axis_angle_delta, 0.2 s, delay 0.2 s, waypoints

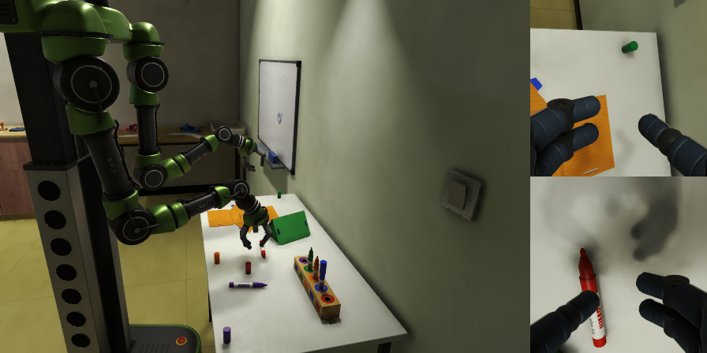R 474 46 817, 0 10 -99, -100 -8 0, 29, tips 0 -23 146, 12 22 147, -12 23 147. L 477 471 980, 41 35 -84, 90 -2 43, 29, tips 0 24 145, 12 -22 146, -12 -22 146. Base. Camera 469 -1006 1458, 3 94 -34, 100 -2 3

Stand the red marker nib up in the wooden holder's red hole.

right position: 3.1 0.7 -0.1; gripper: 2.9; thumb: 0.0 0.0 0.0; index: 0.0 0.0 -0.1; middle: 0.0 0.0 0.0
left position: 0.0 0.0 0.0; gripper: 2.9; thumb: 0.0 0.0 0.1; index: 0.0 0.0 0.0; middle: 0.0 0.0 0.0
base: 0.0 0.0 0.0
